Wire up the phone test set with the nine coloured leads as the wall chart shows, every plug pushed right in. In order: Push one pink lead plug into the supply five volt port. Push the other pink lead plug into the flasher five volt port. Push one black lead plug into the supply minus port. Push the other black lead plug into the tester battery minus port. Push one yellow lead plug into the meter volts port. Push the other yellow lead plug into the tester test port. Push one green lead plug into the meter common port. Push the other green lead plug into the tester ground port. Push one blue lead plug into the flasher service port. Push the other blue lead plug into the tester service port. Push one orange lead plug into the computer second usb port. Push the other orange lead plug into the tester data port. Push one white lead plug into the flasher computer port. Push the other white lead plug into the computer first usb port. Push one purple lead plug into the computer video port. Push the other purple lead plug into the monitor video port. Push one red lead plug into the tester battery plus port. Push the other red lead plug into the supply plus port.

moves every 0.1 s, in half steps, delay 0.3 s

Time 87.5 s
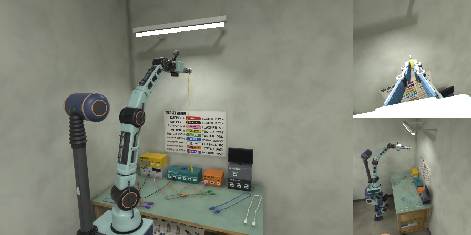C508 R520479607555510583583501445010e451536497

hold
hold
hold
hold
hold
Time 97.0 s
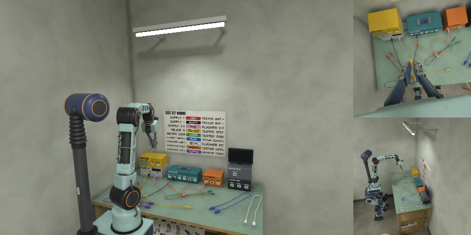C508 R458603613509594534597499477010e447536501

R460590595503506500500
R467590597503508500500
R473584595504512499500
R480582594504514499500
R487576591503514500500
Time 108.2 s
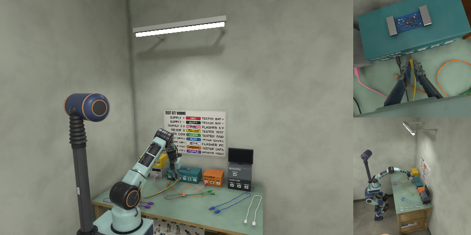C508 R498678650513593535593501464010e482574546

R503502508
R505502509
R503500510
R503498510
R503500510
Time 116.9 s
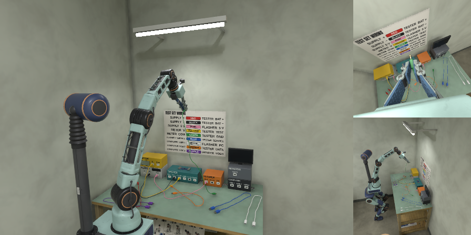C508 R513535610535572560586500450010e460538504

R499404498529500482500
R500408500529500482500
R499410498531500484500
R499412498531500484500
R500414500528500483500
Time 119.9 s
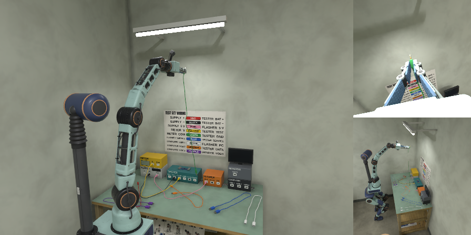C508 R512478609550510586587501450010e449535495

hold
hold
hold
hold
hold
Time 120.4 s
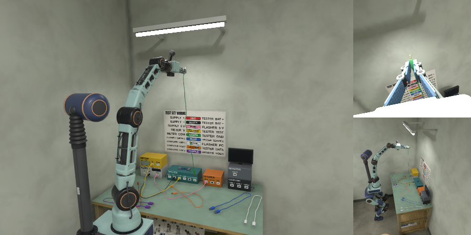C508 R512478609550510586587501450010e449535495

hold
hold
hold
hold
hold
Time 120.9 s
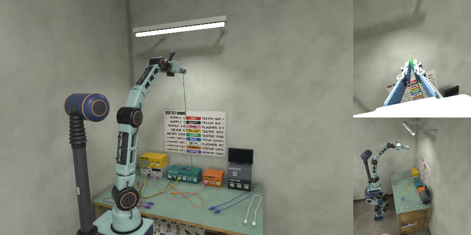C508 R512478609550510586587501450010e449535495

hold
hold
hold
hold
hold
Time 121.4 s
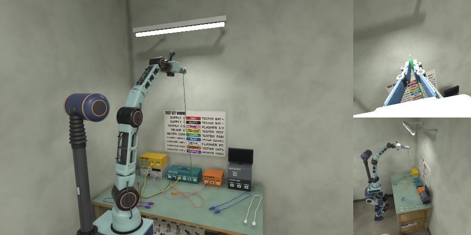C508 R512478609550510586587501450010e449535495

hold
hold
hold
hold
hold
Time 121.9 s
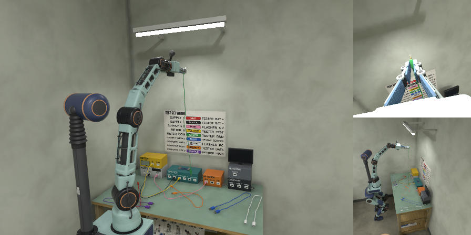C508 R512478609550510586587501450010e449535495

hold
hold
hold
hold
hold
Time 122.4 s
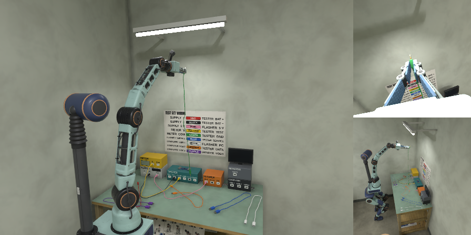C508 R512478609550510586587501450010e449535495

hold
hold
hold
hold
hold
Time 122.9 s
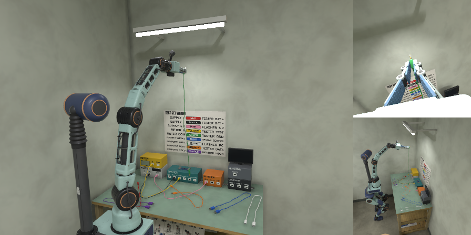C508 R512478609550510586587501450010e449535495

hold
hold
hold
hold
hold
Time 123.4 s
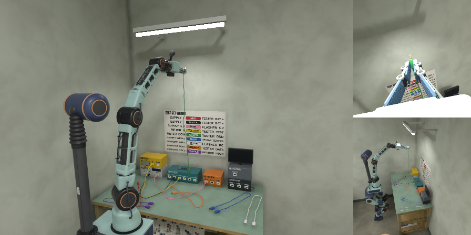C508 R512478609550510586587501450010e449535495

hold
hold
hold
hold
hold
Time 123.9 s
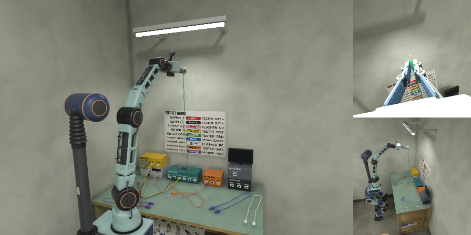C508 R512478609550510586587501450010e449535495

hold
hold
hold
hold
hold
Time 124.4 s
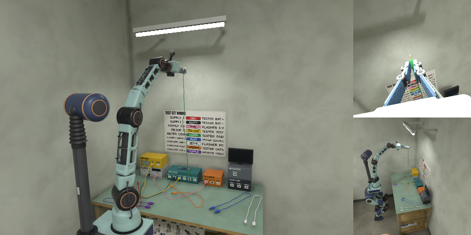C508 R512478609550510586587501450010e449535495

hold
hold
R498500494
R496500488498502501500
R493502478497502502500
R493504472494502502500
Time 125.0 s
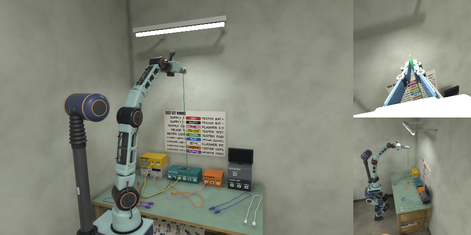C508 R512478609550510586587501450010e448535494

R495502468494502502500
R493502468495502504500
R492502471495502504500
R493502468494504502500
R495502468492504503500
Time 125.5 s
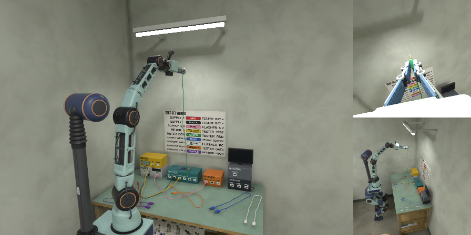C508 R510479603551514585586500449010e445535492

R494502469494502505500
R492502471495502504500
R491506469495502504500
R491524469488502507500
R497548470480502513500
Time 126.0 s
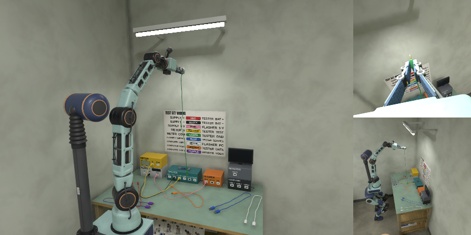C508 R508480595552520583585501447010e442534490

R496578472470502521500
R495600474463502524500
R496604478463502524500
R498596484466502521500
R499570493475502517500
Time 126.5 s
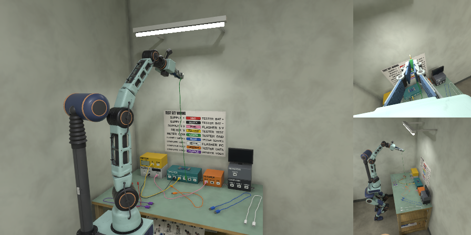C508 R506490587551536578584501445010e440534489

R502544499483500511500
R500526500491500507500
R500522500494500505500
R498520501494500505500
R500518500492500503500
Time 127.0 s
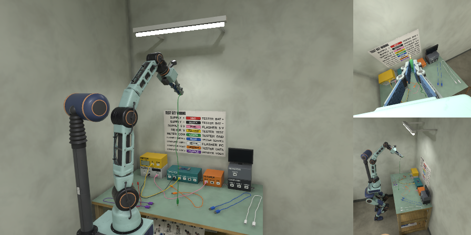C508 R506511583544563564583500444010e444534491

R501520502492500503500
R498522501492498506500
R485536504489496509500
R471554505483494511500
R447576506477488513500
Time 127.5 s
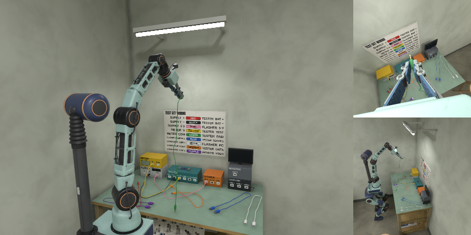C508 R506517583541569560583500444010e446535492

R431596508472484517500
R424606513471482518500
R422606517469480516500
R423606525474480512500
R423608532479480509500
